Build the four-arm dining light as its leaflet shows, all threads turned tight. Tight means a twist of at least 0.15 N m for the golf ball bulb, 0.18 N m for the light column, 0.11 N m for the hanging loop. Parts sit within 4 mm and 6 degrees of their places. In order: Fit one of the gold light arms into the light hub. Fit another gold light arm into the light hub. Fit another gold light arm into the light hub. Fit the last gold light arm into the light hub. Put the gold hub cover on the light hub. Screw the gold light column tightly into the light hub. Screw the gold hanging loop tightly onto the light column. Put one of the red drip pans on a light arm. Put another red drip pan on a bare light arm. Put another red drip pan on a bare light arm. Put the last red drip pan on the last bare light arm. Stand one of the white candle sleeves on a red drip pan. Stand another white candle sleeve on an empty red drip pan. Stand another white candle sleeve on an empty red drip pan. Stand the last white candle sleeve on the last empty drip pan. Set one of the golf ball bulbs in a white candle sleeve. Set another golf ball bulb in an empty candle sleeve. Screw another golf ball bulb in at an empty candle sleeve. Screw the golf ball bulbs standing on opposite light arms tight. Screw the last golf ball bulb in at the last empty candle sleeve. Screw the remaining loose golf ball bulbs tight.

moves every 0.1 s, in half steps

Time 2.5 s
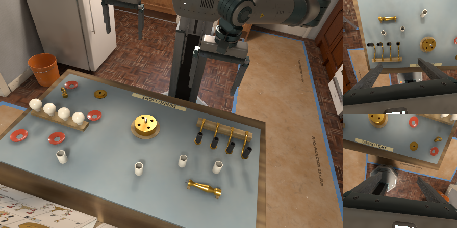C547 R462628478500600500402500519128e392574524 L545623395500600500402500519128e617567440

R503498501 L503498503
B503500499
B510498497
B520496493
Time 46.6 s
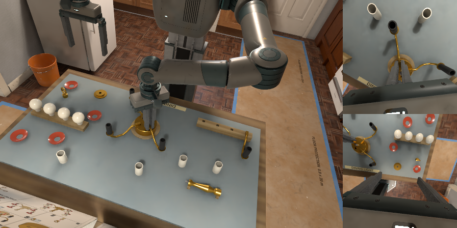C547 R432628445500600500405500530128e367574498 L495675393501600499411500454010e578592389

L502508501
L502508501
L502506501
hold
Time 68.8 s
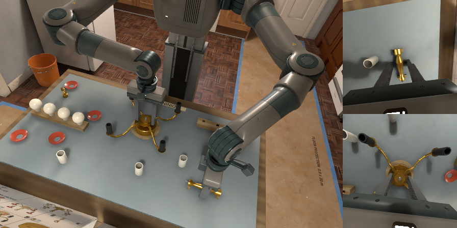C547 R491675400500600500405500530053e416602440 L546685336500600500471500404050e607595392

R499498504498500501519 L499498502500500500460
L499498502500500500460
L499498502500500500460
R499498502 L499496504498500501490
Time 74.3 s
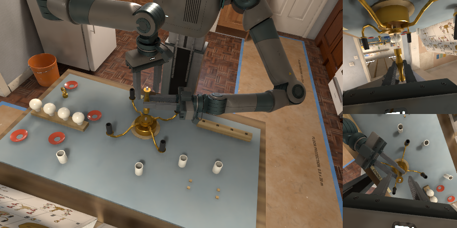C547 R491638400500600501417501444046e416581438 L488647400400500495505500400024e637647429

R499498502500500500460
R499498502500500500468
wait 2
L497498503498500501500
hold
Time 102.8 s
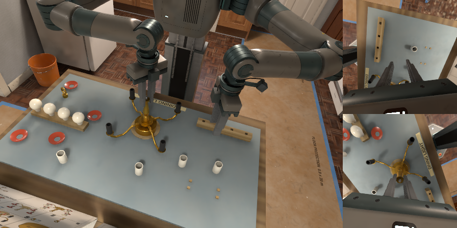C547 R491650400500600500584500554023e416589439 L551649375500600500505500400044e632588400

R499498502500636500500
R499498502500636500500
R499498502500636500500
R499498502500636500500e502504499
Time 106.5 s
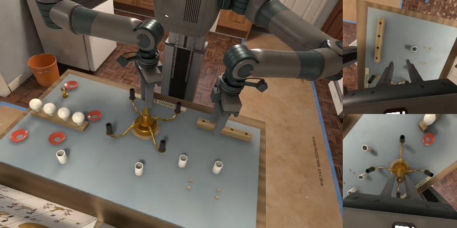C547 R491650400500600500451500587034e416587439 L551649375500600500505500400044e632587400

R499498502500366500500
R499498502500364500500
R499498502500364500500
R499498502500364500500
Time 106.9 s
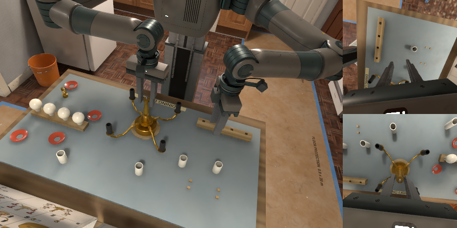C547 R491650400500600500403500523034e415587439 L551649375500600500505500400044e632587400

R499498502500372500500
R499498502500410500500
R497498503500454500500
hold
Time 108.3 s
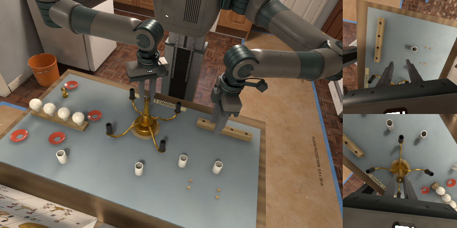C547 R491650400500600500407500463023e415586439 L551649375500600500505500400044e632587401

R499498504500508500500
R499498502500542500500
R499498502500582500500
R499498504500610500500
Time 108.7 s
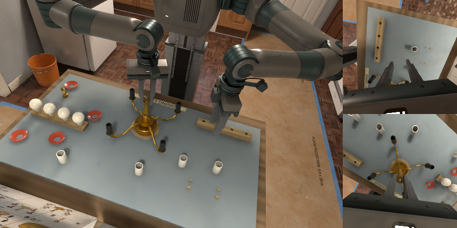C547 R491650400500600500400500493023e416587439 L551649375500600500505500400044e632587400

R499498504500620500500
R499500504500622500500
R499500504500622500500
R499500504500622500500
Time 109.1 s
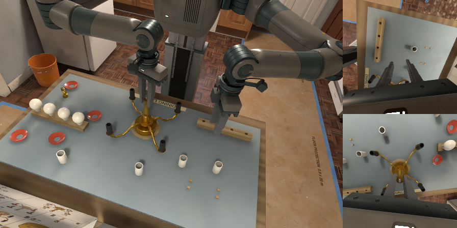C547 R491650400500600500422500563023e415587439 L551649375500600500505500400044e632587400

R499500504500622500500e500502500
R499500504500624500500
R499500502500624500500
R499498502500624500500
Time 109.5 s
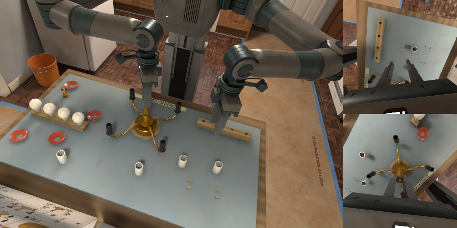C547 R491650400500600500487500599023e415588439 L551649375500600500505500400044e632587401

R499498502500622500500
R499498502500622500500
R499498502500622500500
R499498502500624500500
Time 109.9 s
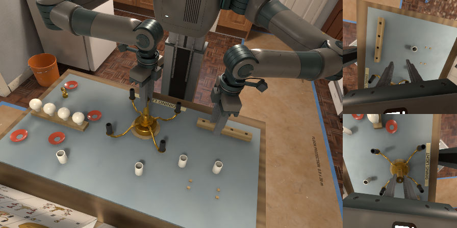C547 R491650400500600500558500581023e415589439 L551649375500600500505500400044e632587401

R499498502500624500500
R499498502500624500500
R499498502500622500500e500502500
R499498502500622500500
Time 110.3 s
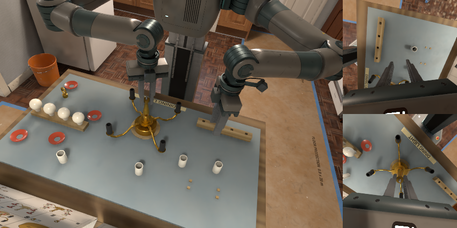C547 R491650400500600500598500519023e416590439 L551649375500600500505500400044e632587401

R499498502500620500500
R499498502500608500500
R499498502500594500500
R499498502500574500500
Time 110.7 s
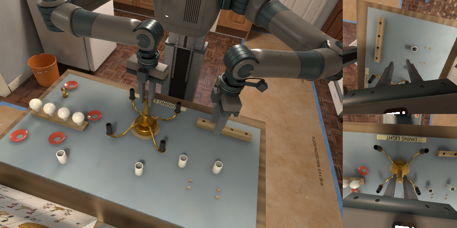C547 R491650400500600500590500457023e416590439 L551649375500600500505500400044e632587400

R499498502500556500500
R499498502500540500500
R499498502500530500500
R499498502500518500500
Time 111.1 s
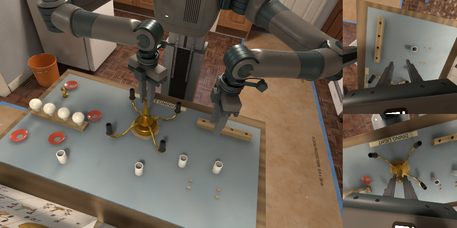C547 R491650400500600500578500438023e416590439 L551649375500600500505500400044e632587400

hold
hold
hold
R499498502500502500521
hold
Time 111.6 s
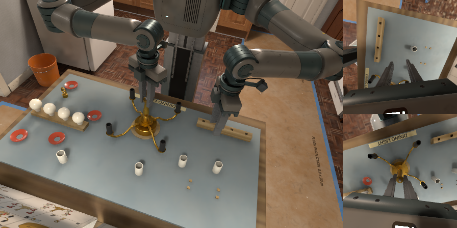C547 R491650400500600500576500435031e416591439 L551649375500600500505500400044e632587400

hold
hold
R499490504
R499472504
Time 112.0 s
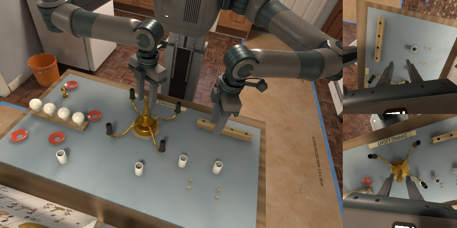C547 R491649400500600500576500434044e416590439 L551649375500600500505500400044e632587400

R499454504
R499442502
R490446507500494500500
R473458514500484500500
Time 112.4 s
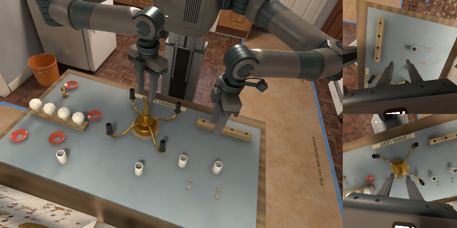C547 R491640401500600500577500436044e416585438 L551649375500600500505500400044e632587400

R447474524500472500500
R421486536500462500500
R397496545499452498500
R381504554500442500500
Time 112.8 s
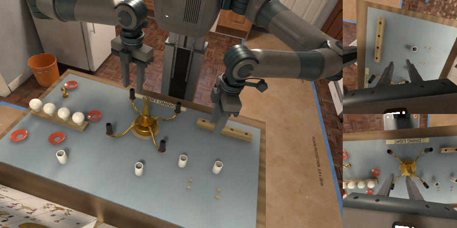C547 R476638407500600499590500457044e405584446 L551649375500600500505500400044e632587400

R369512558500438500500
R368516560500436500500
R366522561502434499500
R368526560502434501500e412514612
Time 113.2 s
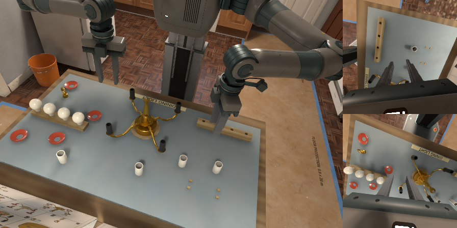C547 R453641417501600500600499495044e386587463 L551649375500600500505500400044e632587401

R367530558501434502500e418512618
R369534558501434502500e427510620
R372540559500434500500
R373544557500434500500
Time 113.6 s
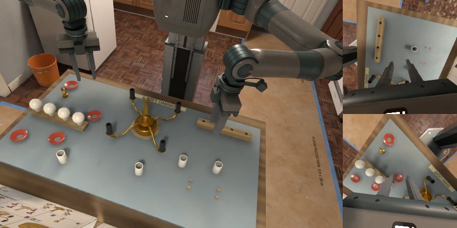C547 R429648427501600500594499535044e372589486 L551649375500600500505500400044e632588401

R377550556501434502500
R383558554501434502500
R393562549501438502500
R412564541500446500500
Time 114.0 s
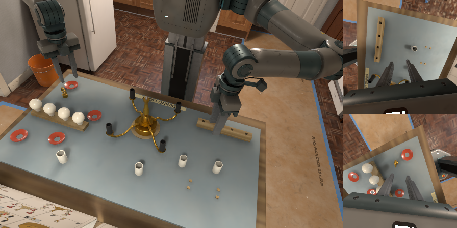C547 R409659436501600500573500568044e365592507 L551649375500600500505500400044e632588400

R434558530500456500500
R456546521501468502500
R474530512499480502500
hold
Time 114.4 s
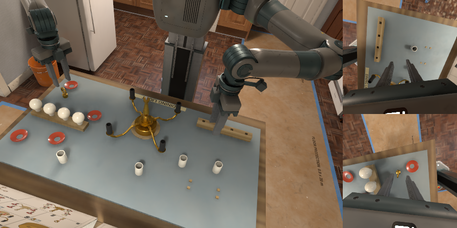C547 R401667439500600500559500581044e363595515 L551649375500600500505500400044e632588400

R497504503
hold
R501498502500500500500
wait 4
R504498501
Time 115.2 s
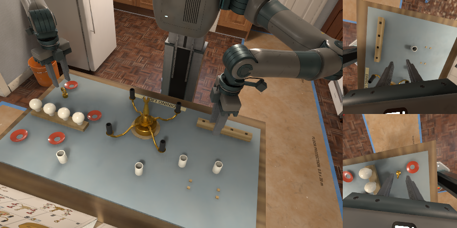C547 R400667439500600500559500581044e363595516 L551649375500600500505500400044e632588400

R506498500
hold
hold
hold
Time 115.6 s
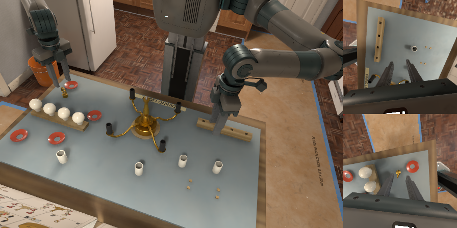C547 R401667439500600500559500581044e363595515 L551649375500600500505500400044e632588400

R499510496500504500489
R498524492500506500500
R498534492500506500500
R499538496500504500500e503508489
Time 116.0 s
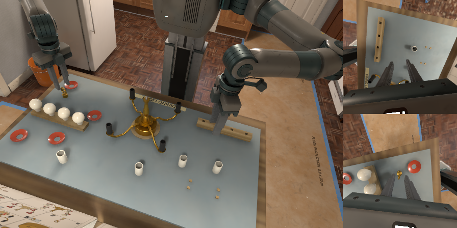C547 R400671438500600500561500579033e364596514 L551649375500600500505500400044e632588400

R502538499
R502536499
R502534501
R501528502
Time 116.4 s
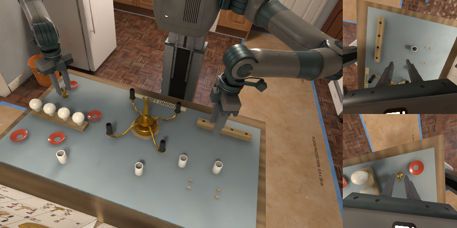C547 R401678437500600500561500579033e364598513 L551649375500600500505500400044e632588400

R501518502
R501508502
hold
hold
hold
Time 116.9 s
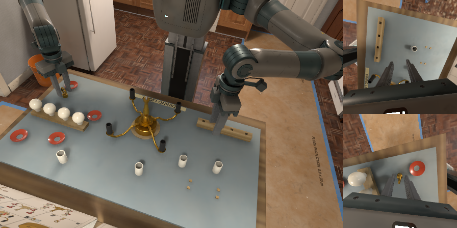C547 R401680437500600500561500579033e364599513 L551649375500600500505500400044e632588400

R501498502500500500467
hold
hold
hold
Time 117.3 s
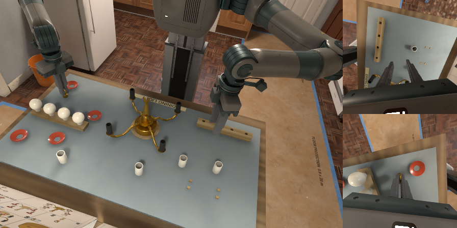C547 R400680437500600500562500579007e364599514 L551649375500600500505500400044e632588400

hold
hold
R502488501
R502470501500496500500
R510444497500488500500
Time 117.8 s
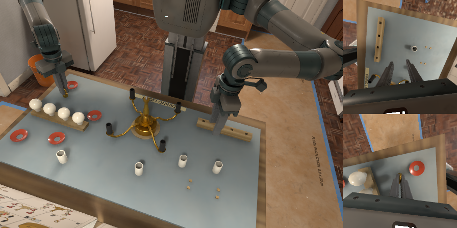C547 R401679437500600500561500579007e364598514 L551649375500600500505500400044e632588400

R519422494500478500500
R539404484500470500500
R562394475500462500500
R581394465500458500500
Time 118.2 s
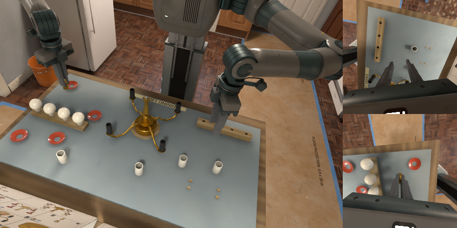C547 R406663435500600500547500588007e364594509 L551649375500600500505500400044e632588400

R599402460500456500500e527470400
R610412455500458500500e535470387
R617422451500458500500e545470378
R621432449500456500500e551474378
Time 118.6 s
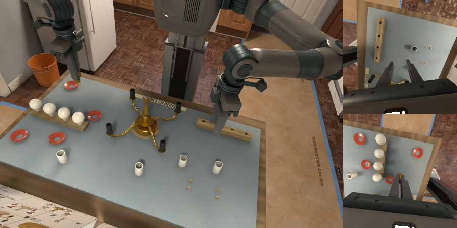C547 R424647427500600500522500597007e370589491 L551649375500600500505500400044e632587400

R622440449500456500500e563474375
R626446448500456500500e570474377
R628452447500456500500
R630458447499456498500
